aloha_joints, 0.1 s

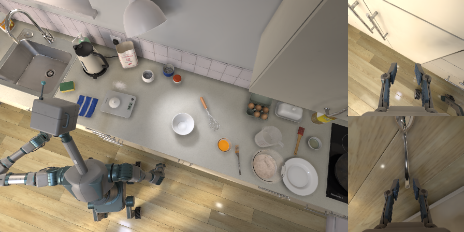R joints 19 38 -44 52 -142 21 -95, 201 -444 36, 3 -5 -100, 92 38 1, 34. L joints 54 106 -21 144 -113 61 65, 488 378 692, 58 9 -81, 12 -99 -2, 44. Torso joints 19. Base. Camera 59 -534 2196, 31 -3 -95, -6 -100 1
[0.940, 1.851, -0.370, 2.506, -1.978, 1.064, 1.142, 0.46, 0.337, 0.660, -0.766, 0.914, -2.486, 0.372, -1.652, 0.35, 0.019, 0.000, 0.000, 0.000]

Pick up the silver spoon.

[0.940, 1.851, -0.371, 2.506, -1.979, 1.064, 1.142, 0.46, 0.377, 0.634, -0.802, 0.833, -2.424, 0.337, -1.707, 0.35, 0.019, 0.000, 0.000, 0.000]
